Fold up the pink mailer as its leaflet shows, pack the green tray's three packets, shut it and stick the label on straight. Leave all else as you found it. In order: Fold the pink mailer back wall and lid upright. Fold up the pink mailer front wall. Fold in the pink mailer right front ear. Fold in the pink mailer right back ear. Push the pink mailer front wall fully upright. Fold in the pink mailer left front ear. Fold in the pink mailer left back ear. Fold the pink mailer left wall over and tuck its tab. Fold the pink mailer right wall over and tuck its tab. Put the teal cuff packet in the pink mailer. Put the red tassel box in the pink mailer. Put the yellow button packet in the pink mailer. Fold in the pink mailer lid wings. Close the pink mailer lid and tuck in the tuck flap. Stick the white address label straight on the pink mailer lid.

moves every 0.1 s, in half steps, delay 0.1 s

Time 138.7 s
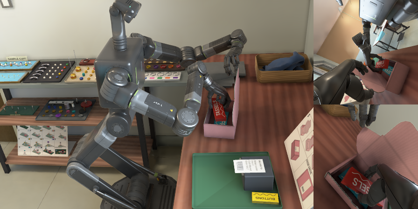C531 R551748634494599489599504489046t515515624i524575626m506577625r490543556l478541551e505720568 L575722670507578438563545563050t515486624i524420626m507420625r490460566l479461560e521721729

R512562495497528495500
R505546497497514497500
R500534497498504499500
R498518499
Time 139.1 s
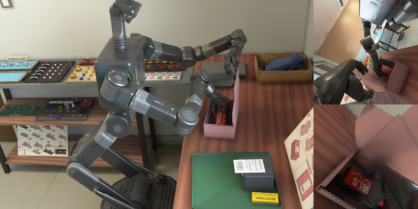C531 R554761633495599486596501472046t515515624i524575626m506577625r490543556l478541551e506722572 L575722670507578438563545563050t515486624i524420626m507420625r490460566l479461560e521721729

R497506497
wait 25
Rt500509499
Rt500504500i500497500m500499500
Rt500499500i500501500m500501500
R498496499
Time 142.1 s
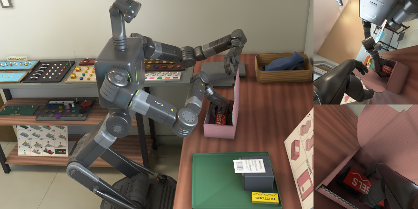C531 R554762633496599487596500473047t515515625i524575626m506577625r490543556l478541551e505724572 L575722670507578438563545563050t515486624i524420626m507420625r490460566l479461560e521721729

Rt500499500i500502500m500502500
Rt500498500i500502500m500502500
Rt500497500i500503500m500504500
Rt500493500i500510500m500507500r500499502l501498502
Rt500495500i500508500r500498506l501498505
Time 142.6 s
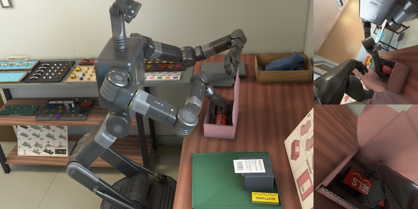C531 R554762633496599487596500472054t515511625i524579626m507581625r490543556l478541551e505723572 L575722670507578438563545563050t515486624i524420626m507420625r490460566l479461560e521721729

Rr500498504l501498505
Rr500497504l500499503
R498494499r500498504l500500502
R498484499l500500502
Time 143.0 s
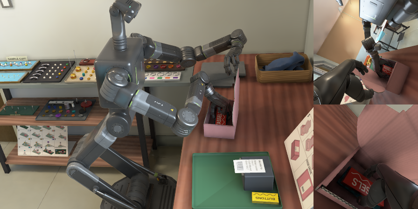C531 R554762633496599487596501473064t515507625i524586626m507586625r490540562l479539556e505723572 L575722670507578438563545563050t515486624i524420626m507420625r490460566l479461560e521721729

R490462487503500500500
R478438465510498498500r500501502l500500502e503466450
R467422437515498497500e495454414
R460418421518498497500e480462398
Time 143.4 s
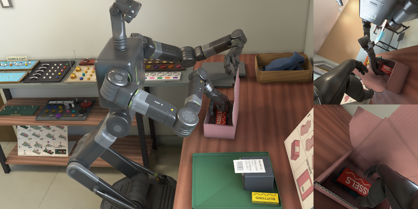C531 R552753629497599490596501473064t515507625i524586626m507586625r490540565l478539559e505721568 L575722670507578437563545563050t515486624i524420626m507420625r490460566l479461560e521721729

R459422409520498499500e461476395
R462424404520498499500e447478393
R464430401520496499500e435476394
R467434398520496499500
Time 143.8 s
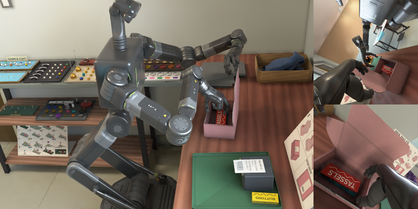C531 R544738612499600504597502475064t515507625i524586626m507586625r490540566l478539559e498714547 L575722670507578437563545563050t515486624i524420626m507420625r490460566l479461560e521721729

R472442391517498499500
R477448388515498497500
R481454384514498499500
R487460383514498499500
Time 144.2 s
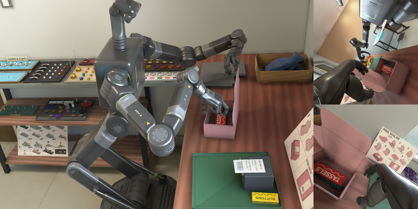C531 R539727590500599516597503477064t515507625i524586626m507586625r490540566l478539559e481709527 L575722670507578438563545563050t515486624i524420626m507420625r490460566l479461560e521721729

R492470380511500499500
R498478380510500498500
R502486381507498498500
R509494379506498500500
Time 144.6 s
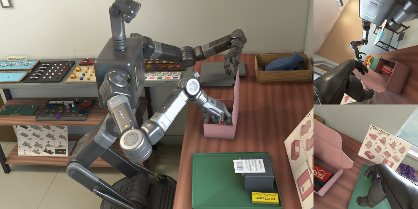C531 R538721566501597524598504478064t515507625i524586626m507586625r490540566l478539559e459702513 L575722669507578438563545563050t515486624i524420626m507420625r490460566l479461560e521721729

R515504381
R521512384501500498500
R527520386498500499500
R533528388496500499500
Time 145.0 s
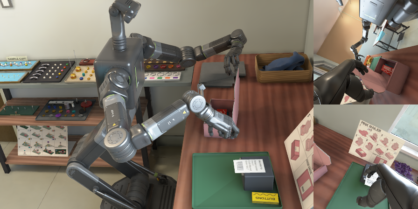C531 R541723542501596526598505479064t515507625i524586626m507586625r490540566l478539559e446697510 L575722669507578438563545563050t515486624i524420626m507420625r490460566l479461560e521721729

R539538396493500499500
R542546405490500499500
R547554411490500499500
R552560418487500500500
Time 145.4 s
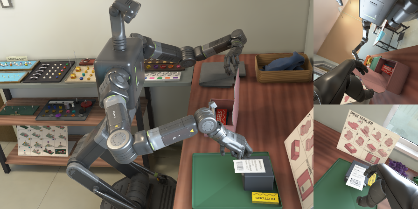C531 R549731520501598522598504480064t515507625i524586626m507586625r490540566l478539559e448700510 L575722669507578438563545563050t515486624i524420626m507420625r490460566l479461560e521721729

R558568429484500500500
R563576439480500499500
R565578453480500499500
R563576464479500500500
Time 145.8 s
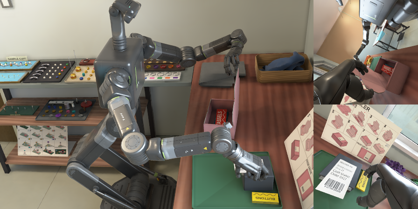C531 R561746505501599512598502479064t515507625i524586626m507586625r490540566l478539559e459706515 L575722669507578438563545563050t515486624i524420626m507420625r490460566l479461560e521721729

R556566477482500500500
R546554489483500498500
R530532496489500498500
R511512502
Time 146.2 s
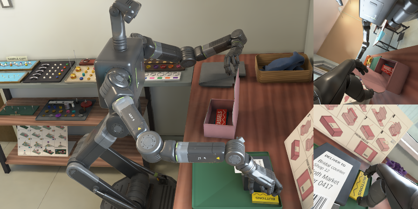C531 R571758500500600502598500479064t515507625i524586626m507586625r490540566l478539559e471711521 L575722669507578438563545563050t515486624i524420626m507420625r490460566l479461560e521721729

hold
hold
hold
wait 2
R502496504
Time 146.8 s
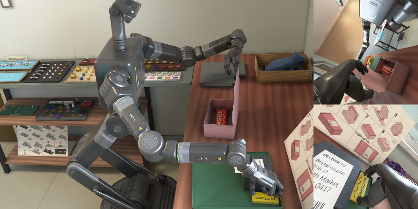C531 R572760500501600500598499479064t515507625i524586626m507586625r490540566l478539559e473712523 L575722669507578438563545563050t515486624i524420626m507420625r490460566l479461560e521721729

hold
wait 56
Rt500498500i500502500m500503501
R497498503t500493500i500508500m500508501
R499500502t500487500i500513500m500513500
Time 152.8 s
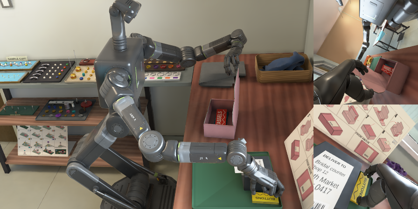C531 R573760500501600500598499479065t515507625i524587626m507587625r490540566l478539559e473712523 L575722669507578438563545563050t515486624i524420626m507420625r490460566l479461560e521721729

R499502502t500484499i500514499m500516500
R499502502t500488498i500510498m500512499
R499502502498500499500i500506499
R499502502
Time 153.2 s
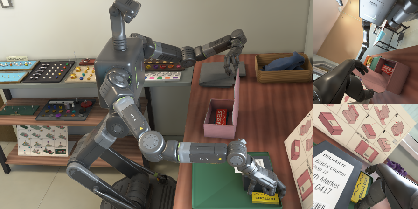C531 R573761500501600500598499479096t515490624i524603625m507604626r490540566l478539559e473712523 L575722669507578438563545563050t515486624i524420626m507420625r490460566l479461560e521721729

R499504502
R499508502
R496508502
R492504503
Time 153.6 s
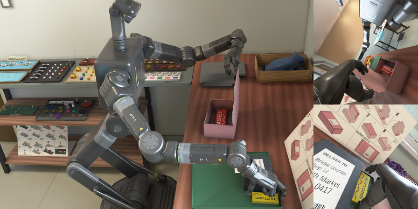C531 R573762500501600500598499479096t515488623i524606624m507606625r490540566l478539559e473713523 L575722669507578438563545563050t515486624i524420626m507420625r490460566l479461560e521721729

R489498504
R486496504
R486496504
R486498504
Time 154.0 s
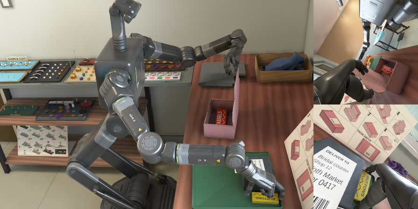C531 R571763500501600499598499479096t515488623i524606624m507606625r490540566l478539559e471713522 L575722669507578438563545563050t515486624i524420626m507420625r490460566l479461560e521721729

R486498504
R486498504
R486498504
R486498504m499499501
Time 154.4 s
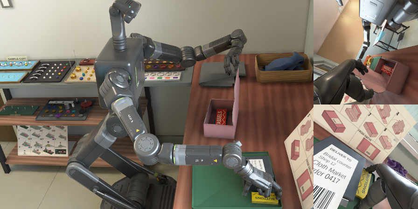C531 R569763501501600499598498479096t515488623i524606624m507607625r490540566l478539559e468714521 L575722669507578438563545563050t515486624i524420626m507420625r490460566l479461560e521721729

R486498504
R489498504
R496500502m500497501
R506502500
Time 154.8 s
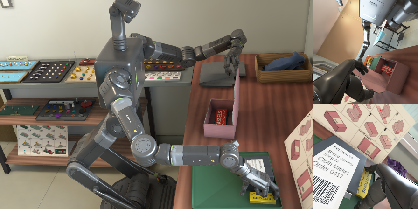C531 R567763501502600499598498479096t515488623i524606624m506608625r490540566l478539559e465714520 L575722669507578438563545563050t515486624i524420626m507420625r490460566l479461560e521721729

R506506500m500496501
R503510500
R499498502
hold
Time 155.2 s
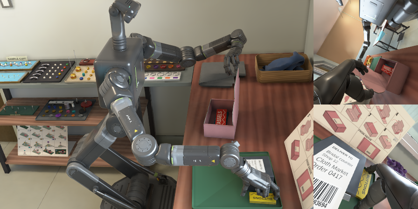C531 R568763501502600499598498479096t515488623i524606624m506605625r490540566l478539559e466714520 L575722670507578438563545563050t515486624i524420626m507420625r490460566l479461560e521721729

hold
Rm501500500
Rm500501500
hold
hold
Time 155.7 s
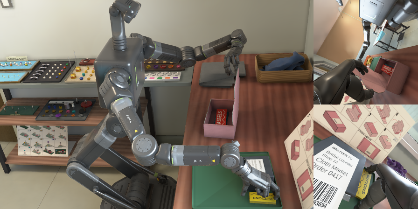C531 R568763501502600499598498479096t515488623i524606624m506606625r490540566l478539559e466714520 L575722669507578438563545563050t515486624i524420626m507420625r490460566l479461560e521721729

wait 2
R506490500
R515482497m500501500
R525480495500498503500
R528484495
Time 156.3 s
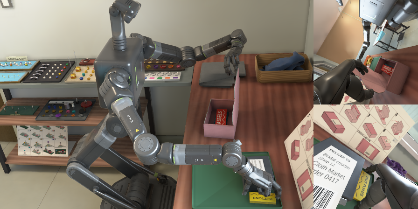C531 R570762500501600500598499480096t515488623i524606624m506606626r490540566l478539559e468713521 L575722669507578438563545563050t515486624i524420626m507420625r490460566l479461560e521721729

R518488497
R507494501500500500500
R499496502
hold
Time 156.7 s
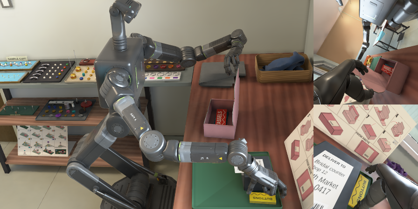C531 R573760500500600500598500480096t515488623i524606624m506606625r490540566l478539559e474712523 L575722669507578438563545563050t515486624i524420626m507420625r490460566l479461560e521721729

hold
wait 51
R487504502
R480512504
R482516503
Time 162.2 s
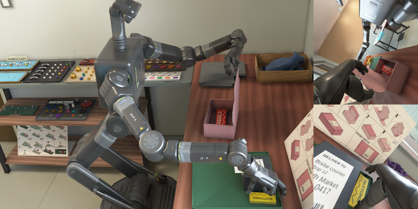C531 R573761500500600500598500480096t515488623i524606624m506607625r490540566l478539559e473712523 L575722669507578438563545563050t515486624i524420626m507420625r490460566l479461560e521721729

R490514502
R492512503
R490510505
R486506504
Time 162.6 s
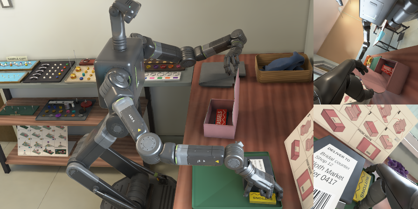C531 R570764500500600500598500480096t515488623i524606624m506607625r490540566l478539559e470714522 L575722669507578438563545563050t515486624i524420626m507420625r490460566l479461560e521721729

R486506504
R490502502
hold
hold
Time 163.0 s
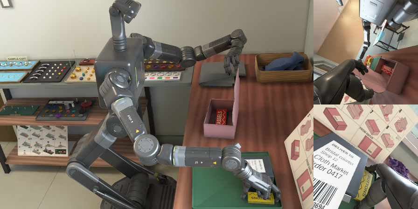C531 R568766501500600500598500480096t515488623i524607624m506607625r490540566l478539559e468715521 L575722669507578438563545563050t515486624i524420626m507420625r490460566l479461560e521721729

Ri499499501
hold
hold
Ri500499500
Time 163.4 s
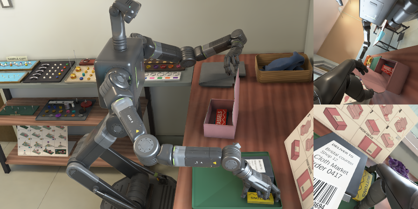C531 R568766501500600500598500480096t515488623i523605624m506607625r490540566l478539559e468715521 L575722669507578438563545563050t515486624i524420626m507420625r490460566l479461560e521721729

hold
Rt500507502i500499501m500498500
Rt500510502i500501500m500495500
Rm500495500
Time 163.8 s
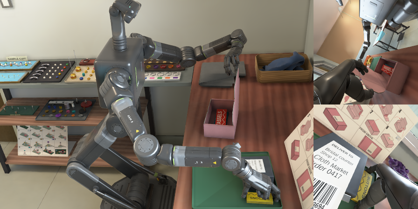C531 R568766501500600500598500480096t515491624i523603625m506606625r490540566l478539559e468715521 L575722669507578438563545563050t515486624i524420626m507420625r490460566l479461560e521721729

Rt501500500m500495500
Rt500501500i500498501m500499500
Rt500506501i500495501m500498500r500500499
Rt500511502i500494502m500497501r500500497l501500497
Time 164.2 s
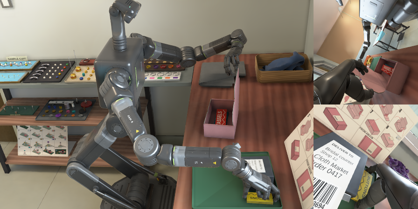C531 R568766501500600500598500480094t515494624i523604625m506602625r490540566l478539559e468715521 L575722669507578438563545563050t515486624i524420626m507420625r490460566l479461560e521721729

Ri500496501
Ri500497501r500500497
Rr500500497l501501498
Rl501501498
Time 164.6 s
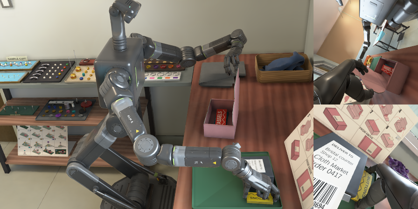C531 R568766501500600500598500480092t515495625i523602625m506601626r490540562l479539556e468715521 L575722669507578438563545563050t515486624i524420626m507420625r490460566l479461560e521721729

Rr500500497l500501498
R499498502
Rt500509501m500497500r500501497l500500498
hold
Rl500501498
hold
Rr499501499
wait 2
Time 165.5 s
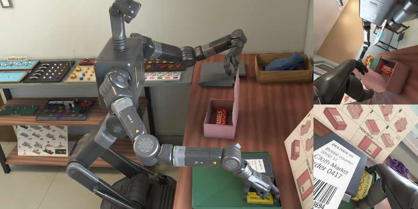C531 R568766501500600500598500480092t515496624i523603625m506601626r490542557l478541552e468715521 L575722669507578438563545563050t515486624i524420626m507420625r490460566l479461560e521721729

Rr500501499l500501499
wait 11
R493472499
R486446498497498497500
R463418497491492495500
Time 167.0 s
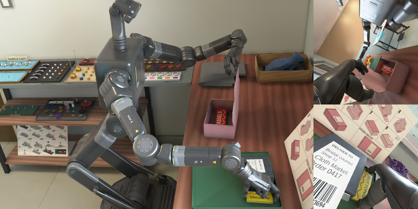C531 R568765501500600500598500480091t515496624i523603625m506601626r490542556l478542551e467714521 L575722669507578438563545563050t515486624i524420626m507420625r490460566l479461560e521721729

R441412504488486492500
R428410525488478492500
R429418552490474494500
R436428577490470497500
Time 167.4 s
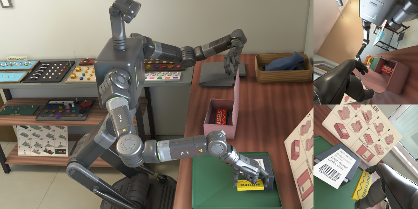C531 R556746503506599492599493492091t515496624i523603625m506601626r490542556l478542551e454707514 L575722669507578438563545563050t515486624i524420626m507420625r490460566l479461560e521721729

R445440592491470498500
R453450604496470499500
R459460609497470500500
R465470615499470502500e488482495
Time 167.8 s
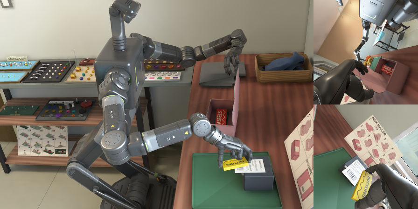C531 R546735521510599488599491512091t515496624i523603625m506601626r490542556l478542551e442699510 L575722669507578438563545563050t515486624i524420626m507420625r490460566l479461560e521721729

R470476617499470502500
R476482619499472502500
R481488621500472503500
R486494620502472504500
